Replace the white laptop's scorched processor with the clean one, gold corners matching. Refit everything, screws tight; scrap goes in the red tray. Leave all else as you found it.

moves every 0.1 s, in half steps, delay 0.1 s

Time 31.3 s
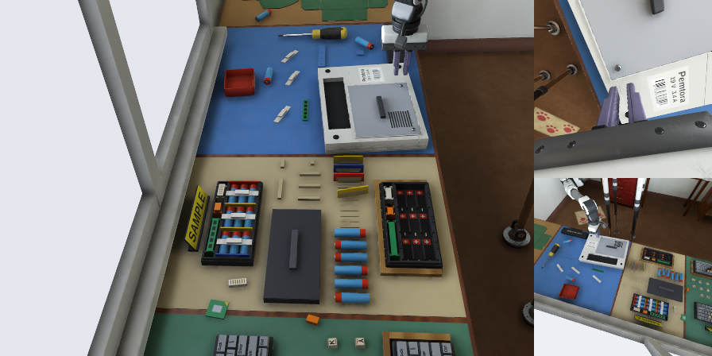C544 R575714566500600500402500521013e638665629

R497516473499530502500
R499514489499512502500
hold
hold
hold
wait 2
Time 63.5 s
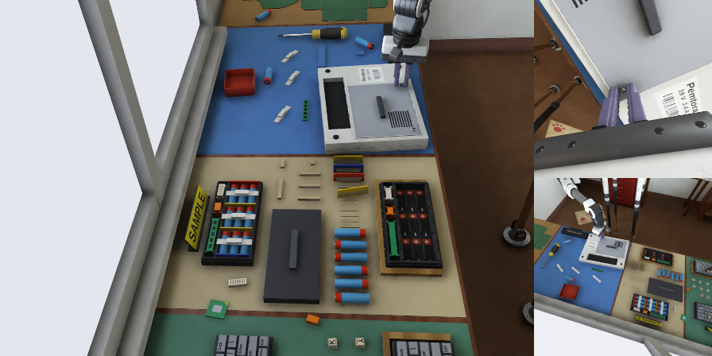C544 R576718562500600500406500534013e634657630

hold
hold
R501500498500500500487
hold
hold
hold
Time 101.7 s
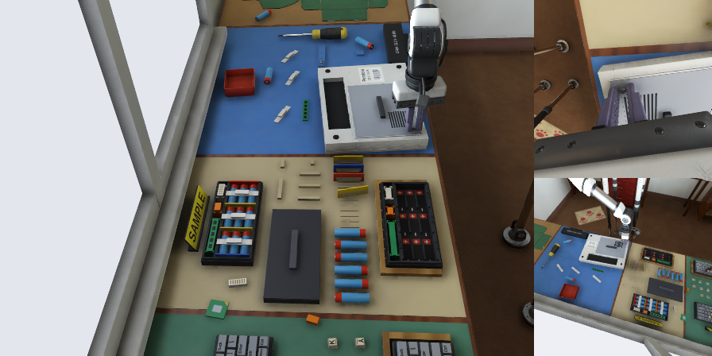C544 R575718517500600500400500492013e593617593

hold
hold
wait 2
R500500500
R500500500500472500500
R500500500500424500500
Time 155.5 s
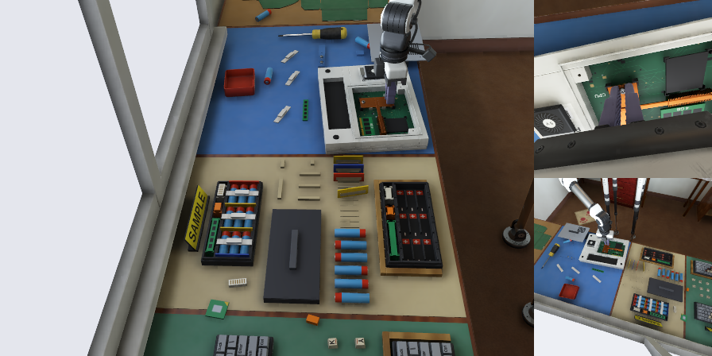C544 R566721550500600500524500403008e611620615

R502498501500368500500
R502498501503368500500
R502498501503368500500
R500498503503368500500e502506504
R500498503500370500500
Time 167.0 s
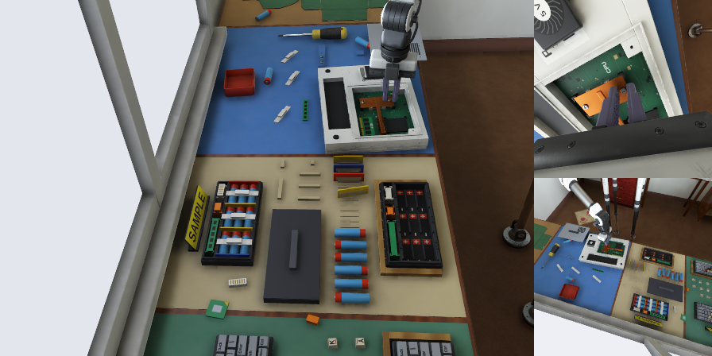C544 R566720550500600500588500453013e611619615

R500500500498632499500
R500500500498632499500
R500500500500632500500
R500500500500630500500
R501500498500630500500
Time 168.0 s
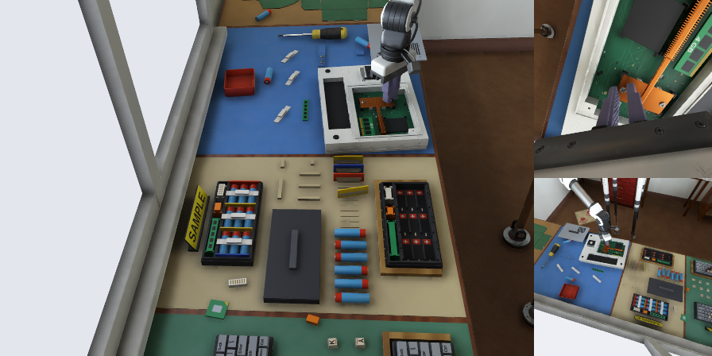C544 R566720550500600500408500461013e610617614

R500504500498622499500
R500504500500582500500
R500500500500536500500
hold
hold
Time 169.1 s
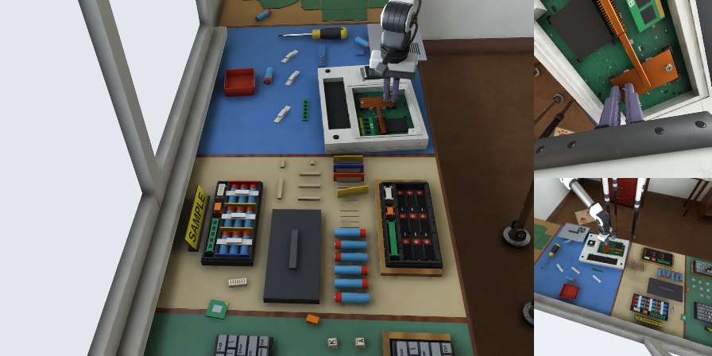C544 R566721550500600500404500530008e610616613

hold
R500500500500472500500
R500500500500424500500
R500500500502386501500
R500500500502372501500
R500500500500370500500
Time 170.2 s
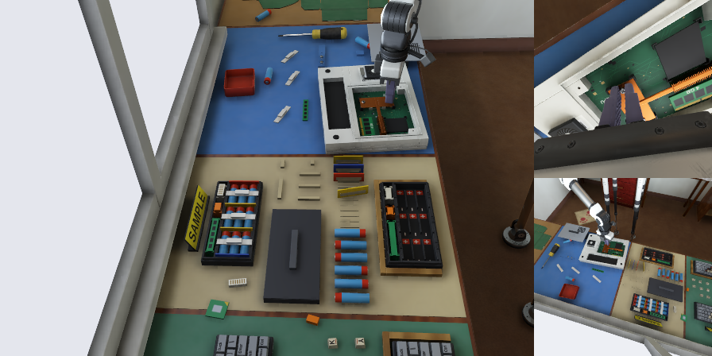C544 R566721550500600500491500400008e610618614

R500500500500368500500
R500500500500368500500
R500500500502368501500
R500500500502370501500
R500500500502368501500
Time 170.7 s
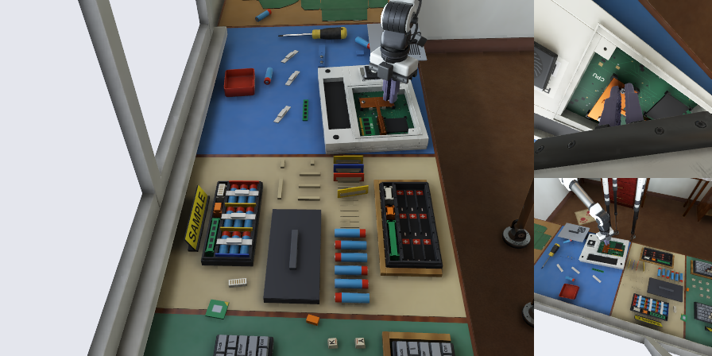C544 R566721550500600500586500449008e610619615

R500500500500368500500
R500500500501368498500
R500500500503370500500
R500500500502368501500
R500500500500368500500
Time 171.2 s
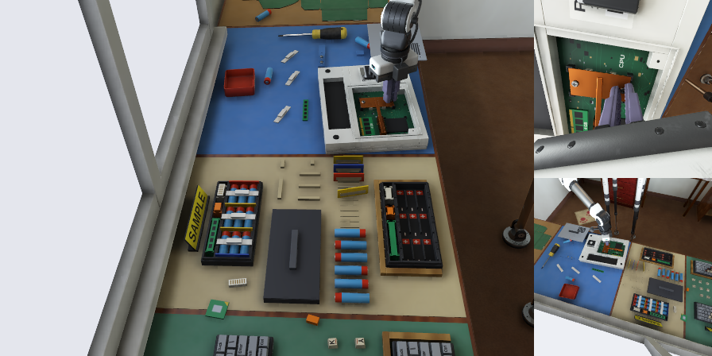C544 R566721550500600500583500556008e611619615

R499500502500368500500
R499500502500370500500
R500500500502370501500
R500500500502368501500e502510504
R500500500502368501500
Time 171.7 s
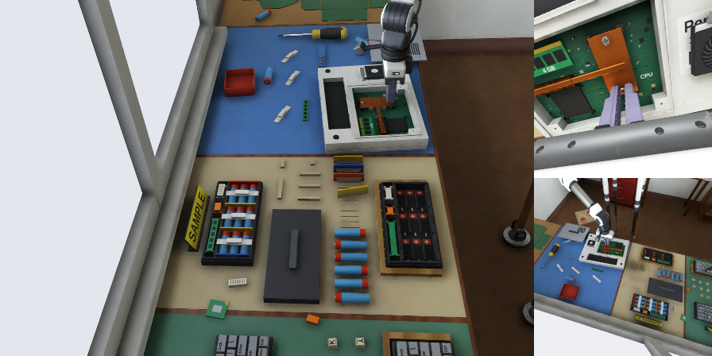C544 R566721550500600500486500599008e611621616

R500500500503368500500
R500500500503396500500
R500500500500444500500
R500500500500482500500
hold
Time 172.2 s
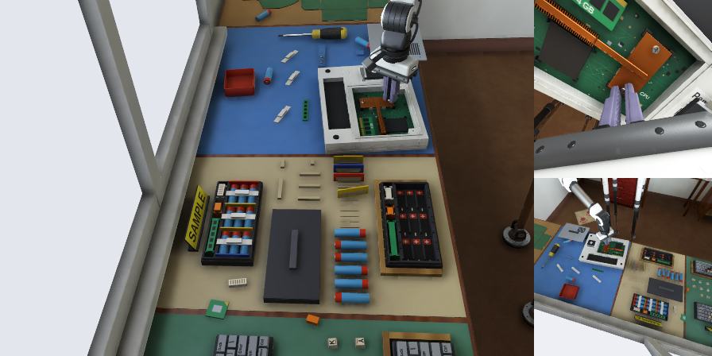C544 R566721550500600500425500566008e611621616

hold
R500500500500500500510
R500500500500500500505
hold
hold
hold
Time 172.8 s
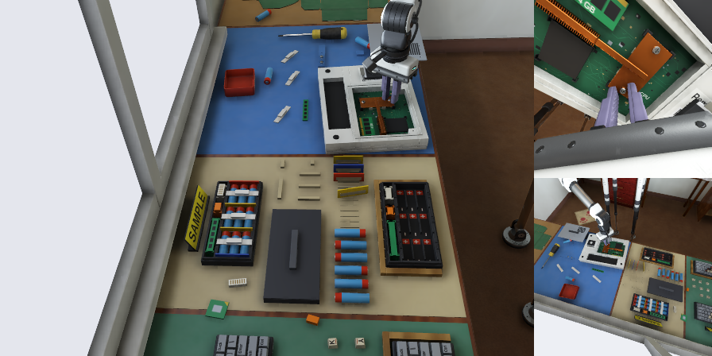C544 R566721550500600500425500566013e611621616

hold
R500500500500510500500
R500500500500550500500
R500500500500596500500
R500500500498624499500
R500500500497632500500
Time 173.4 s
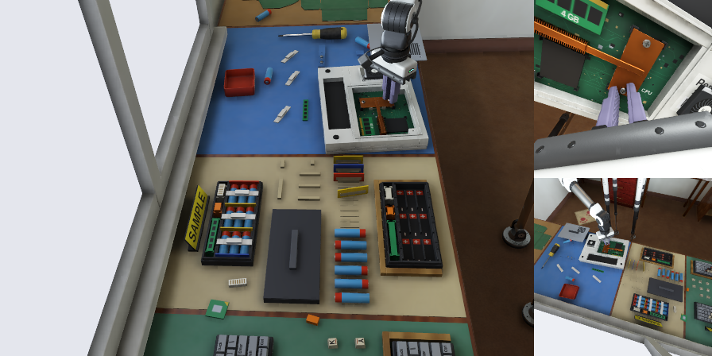C544 R566721550500600500459500591013e611621616

R500500500499632502500
R500500500500632500500
R500500500498630499500
R500502500498630499500
R500500500500632500500
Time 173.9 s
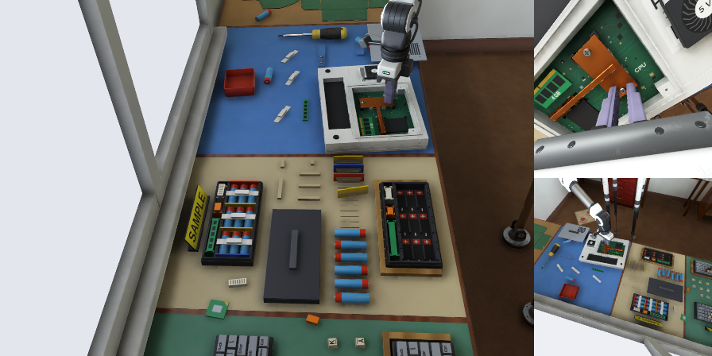C544 R566721550500600500565500576013e611621616

R498500499500632500500
R500500500499632502500
R500500500499630502500
R500500500500630500500
R498500499498632499500
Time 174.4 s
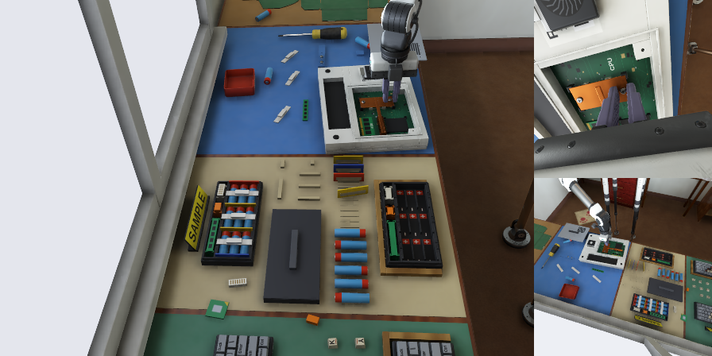C544 R566721550500600500597500475013e611620615

R500500500498632499500e498492496
R500500500499632502500
R500500500500630500500
R500500500500632500500
R499500502500632500500
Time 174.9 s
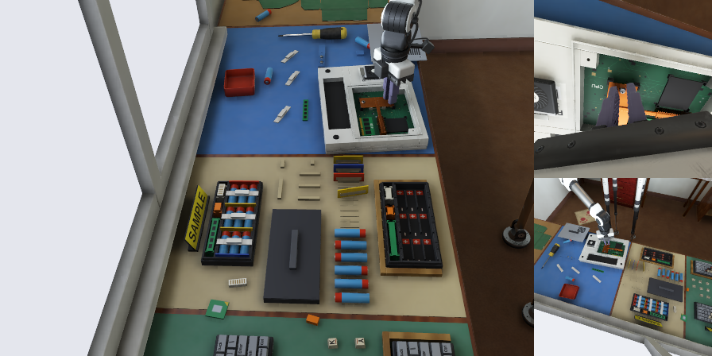C544 R566721550500600500519500402013e610619614

R500500500500632500500
R500500500498630499500
R500500500497630500500
R500500500500632500500
R502500501500632500500
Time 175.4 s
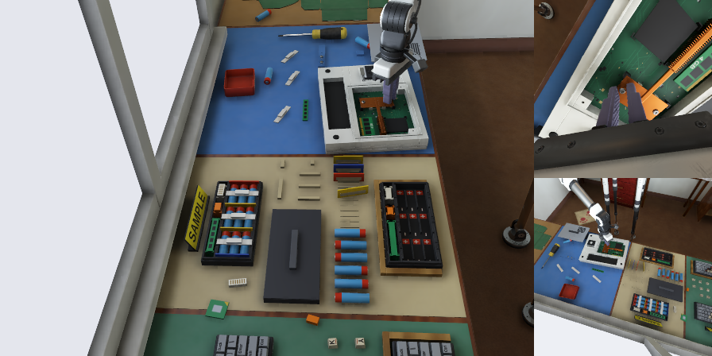C544 R566721550500600500419500441013e610617614

R500500500500632500500
R500500500500622500500
R500500500500580500500
R500500500500534500500
hold
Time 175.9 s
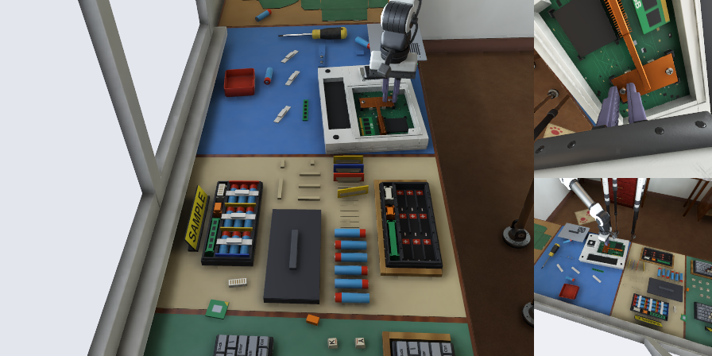C544 R566721550500600500404500528013e610616613

hold
R500500500500500500487
hold
hold
hold
R500500500500492500500
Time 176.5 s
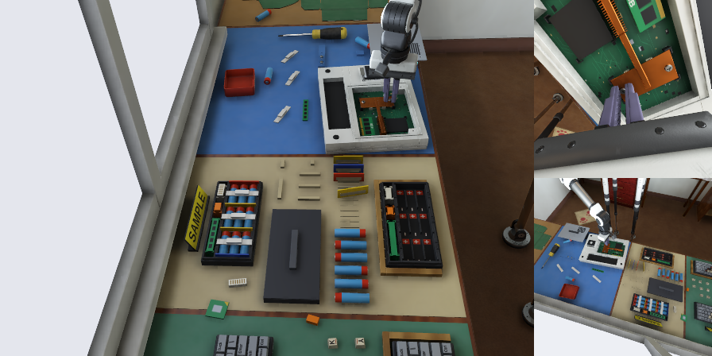C544 R566721550500600500404500529008e610616613

R500500500500450500500
R500500500500404500500
R500500500500376500500
R500500500500370500500
R500500500500368500500
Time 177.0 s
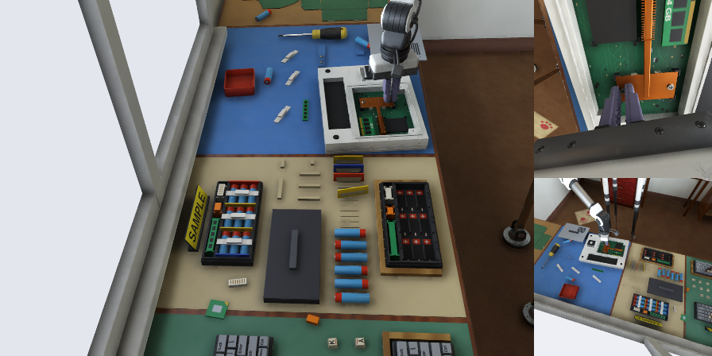C544 R566721550500600500406500465008e610617614

R500500500502368501500
R500500500502368501500
R500500500500368500500
R500500500500370500500
R500500500500370500500
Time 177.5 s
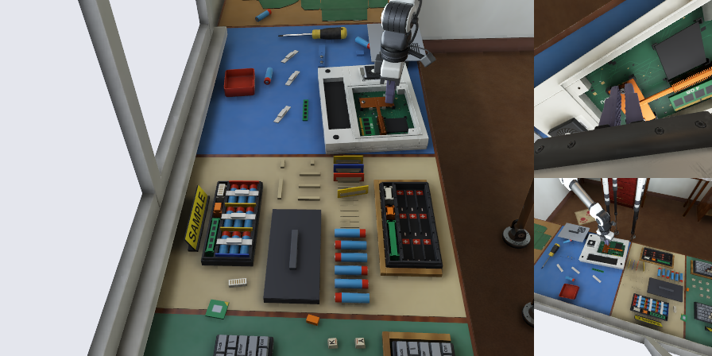C544 R566721550500600500491500400008e610618614

R500500500502368501500
R500500500502368501500
R500500500502368501500
R500500500501368498500
R500500500501368498500
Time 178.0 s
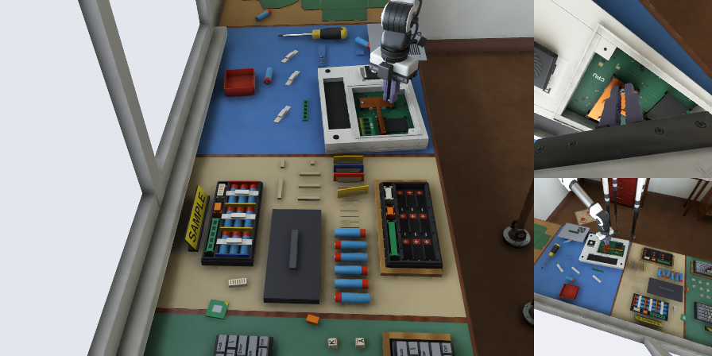C544 R566721550500600500586500449008e611619615

R500500500500370500500
R500500500500370500500
R500500500502368501500
R500500500502368501500
R500500500500368500500
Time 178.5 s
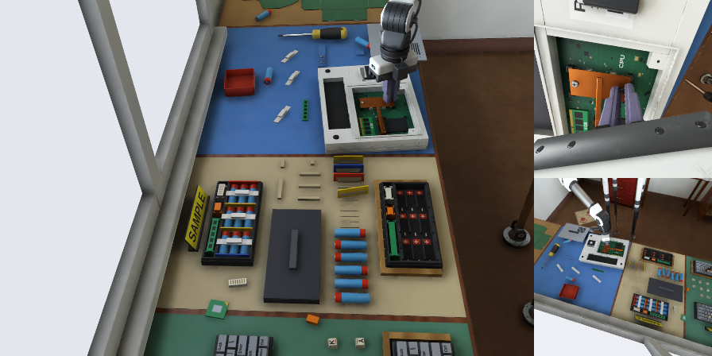C544 R566721550500600500583500556008e611620615

R500500500500370500500
R500500500500368500500
R500500500502368501500
R500500500502368501500
R500500500502370501500e502510504
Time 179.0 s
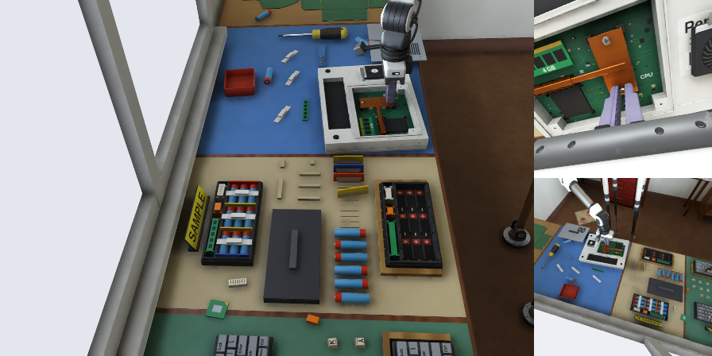C544 R566721550500600500485500599008e611620616

R500500500503378500500
R500500500501418498500
hold
R500500500500494500500
hold
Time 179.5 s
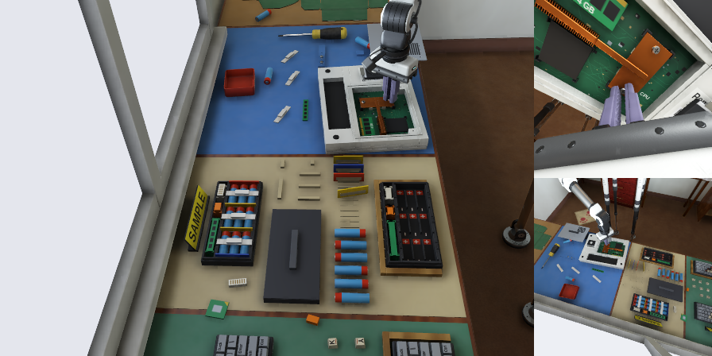C544 R566721550500600500425500566008e611622616

hold
R500500500500500500510
R500500500500500500505
hold
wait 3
R500500500500526500500
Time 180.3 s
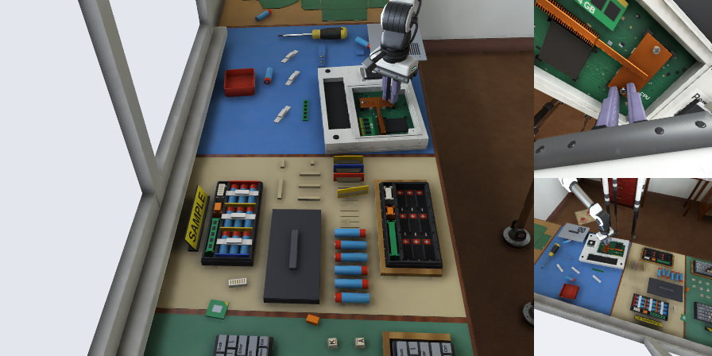C544 R566721550500600500425500566013e611622616

R500500500500574500500
R500500500500614500500
R500500500500630500500
R500500500499632502500
R500500500499632502500
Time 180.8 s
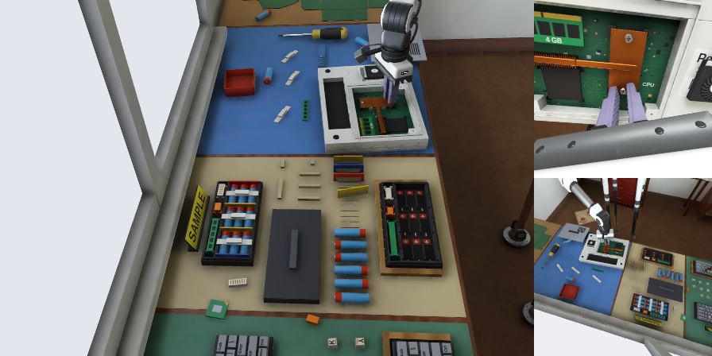C544 R566721550500600500492500600013e611621616

R500500500498630499500
R500500500498630499500
R500500500498632499500
R500500500500632500500
R500500500500632500500
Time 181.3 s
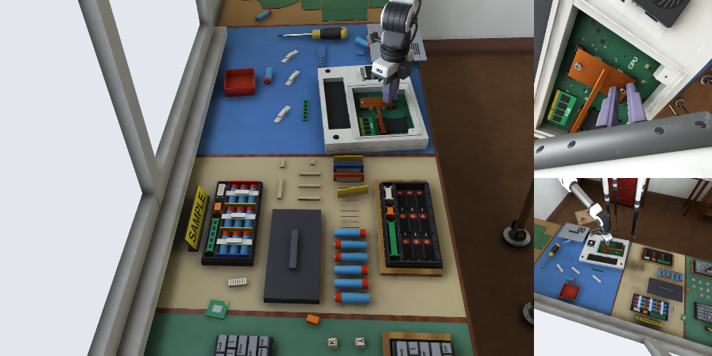C544 R566721550500600500586500550013e611621616

R500500500500630500500e498490496
R500500500499630502500
R500500500499632502500
R500500500499632502500
R500500500498632499500
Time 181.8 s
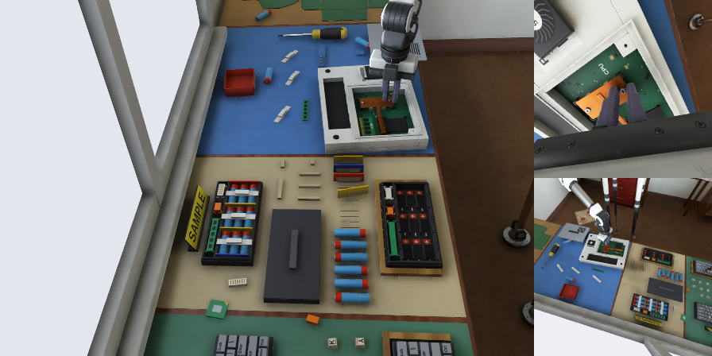C544 R566721550500600500583500444013e611619615

R500500500498630499500
R500500500500630500500
R500500500500632500500
R500500500500632500500
R500500500498632499500e498492496
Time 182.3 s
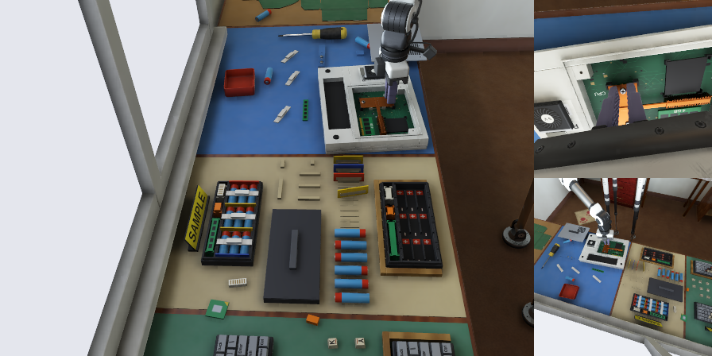C544 R566721550500600500485500401013e610619615

R500500500500630500500
R500500500500632500500
R500500500500632500500
R500500500497632500500
R500500500499630502500
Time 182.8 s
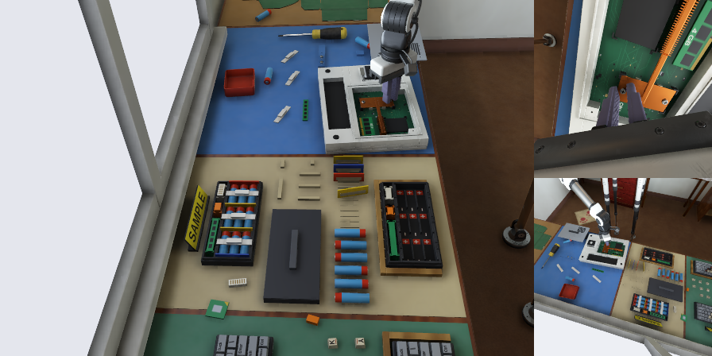C544 R566721550500600500404500471013e610617613

R500500500500604500500
R500500500500556500500
hold
R500500500
hold
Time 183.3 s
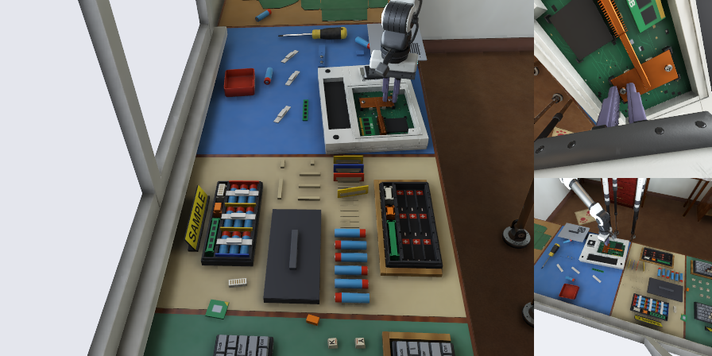C544 R566721550500600500404500529013e610616613

hold
hold
R500500500500500500487
hold
hold
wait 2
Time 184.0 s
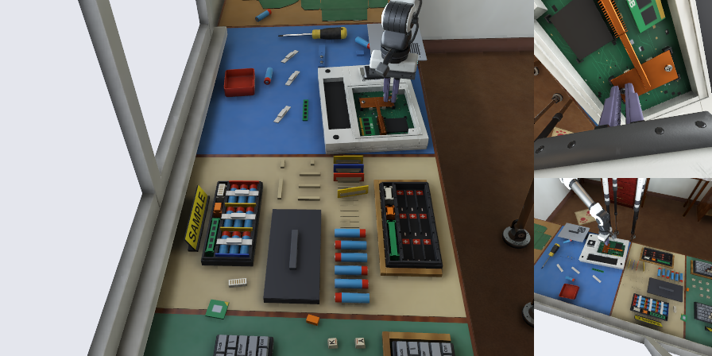C544 R566721550500600500404500529008e610616613

hold
R500500500500474500500
R500500500500426500500
R500500500501386498500
R500500500501372498500
R500500500500370500500
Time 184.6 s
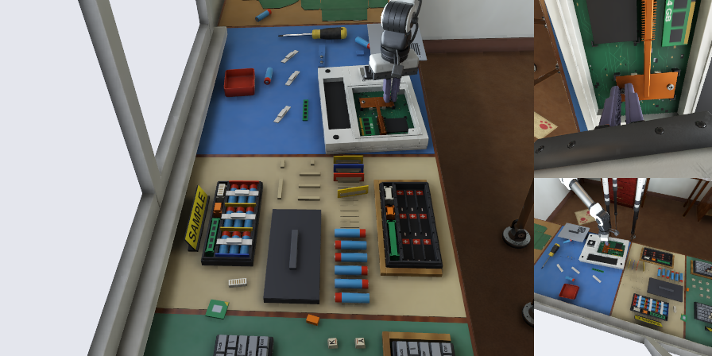C544 R566721550500600500406500465008e610617613

R500500500500368500500
R500500500502368501500
R500500500502368501500
R500500500500370500500
R500500500500370500500
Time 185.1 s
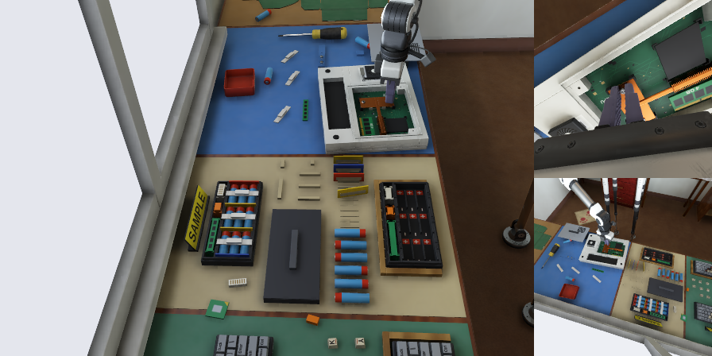C544 R566721550500600500491500400008e610618614

R500500500500368500500
R500500500502368501500
R500500500502368501500
R500500500502368501500
R500500500500368500500
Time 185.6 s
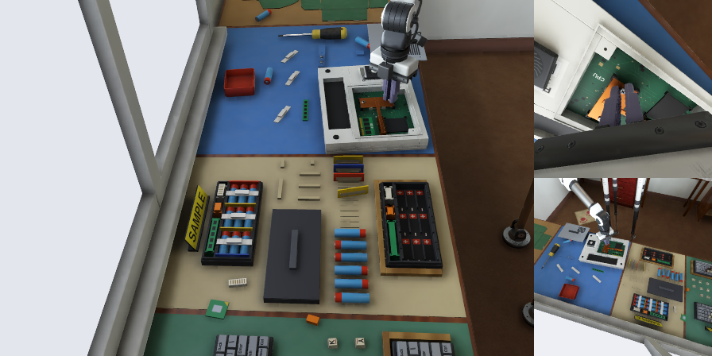C544 R566721550500600500586500449008e611619615

R500500500501370498500
R500500500501370498500
R500500500502368501500
R500500500500368500500
R500500500500368500500
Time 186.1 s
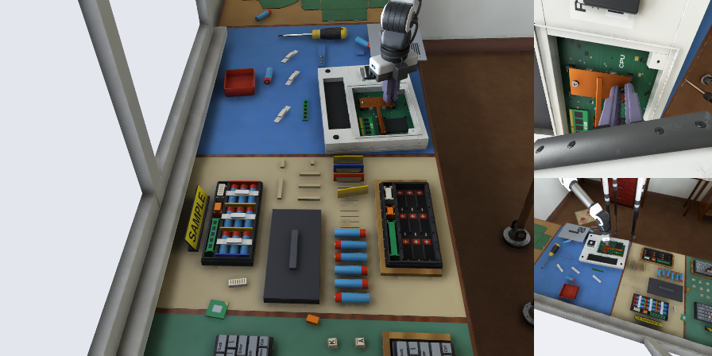C544 R566721550500600500583500556008e611620615

R500500500500370500500
R500500500502368501500
R500500500502368501500
R500500500502368501500e502510504
R500500500503370500500
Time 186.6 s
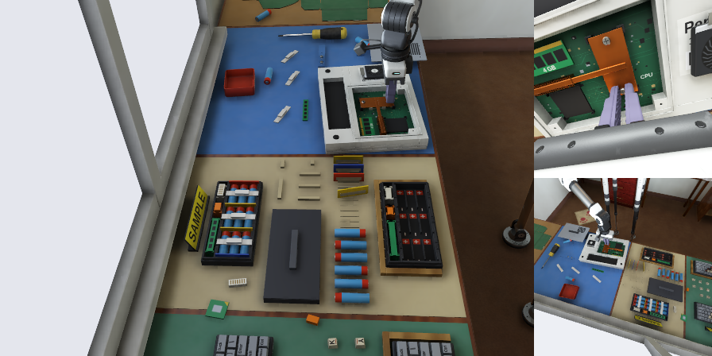C544 R566721550500600500485500599008e611621616

R500500500503370500500
R500500500502396501500
R500500500500442500500
hold
hold
